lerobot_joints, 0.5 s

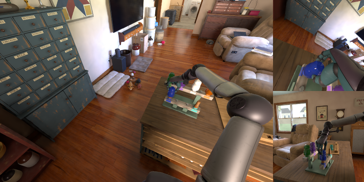R joints 9 54 35 56 6 59 -68, 678 184 181, 1 -1 -100, 26 97 -1, 40, tips 15 20 124, 23 75 125, 7 75 125, -10 43 56, -22 42 51. Torso joints 625. Base. Camera 19 188 735, 66 30 -69, 41 -91 0
{"j1.pos": 8.9, "j2.pos": 53.6, "j3.pos": 34.6, "j4.pos": 56.1, "j5.pos": 6.1, "j6.pos": 58.9, "j7.pos": -68.4, "grip.pos": 42, "thumb_x.pos": 14.7, "thumb_y.pos": 19.7, "thumb_z.pos": 124.2, "index_x.pos": 23.3, "index_y.pos": 75.3, "index_z.pos": 125.5, "middle_x.pos": 6.7, "middle_y.pos": 74.6, "middle_z.pos": 125.2, "ring_x.pos": -10.1, "ring_y.pos": 42.7, "ring_z.pos": 55.6, "little_x.pos": -21.9, "little_y.pos": 41.6, "little_z.pos": 51.0, "t1.pos": 624.6, "forward.pos": 0.0, "left.pos": 0.0, "turn_left.pos": 0.0}

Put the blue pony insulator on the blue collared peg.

{"j1.pos": 8.9, "j2.pos": 51.3, "j3.pos": 32.9, "j4.pos": 60.4, "j5.pos": 6.8, "j6.pos": 52.9, "j7.pos": -62.8, "grip.pos": 26, "thumb_x.pos": 17.4, "thumb_y.pos": 49.6, "thumb_z.pos": 115.3, "index_x.pos": 21.2, "index_y.pos": 58.2, "index_z.pos": 121.5, "middle_x.pos": 5.9, "middle_y.pos": 60.8, "middle_z.pos": 120.2, "ring_x.pos": -10.6, "ring_y.pos": 42.1, "ring_z.pos": 56.1, "little_x.pos": -21.4, "little_y.pos": 41.2, "little_z.pos": 51.4, "t1.pos": 624.7, "forward.pos": -0.1, "left.pos": -0.1, "turn_left.pos": 0.0}
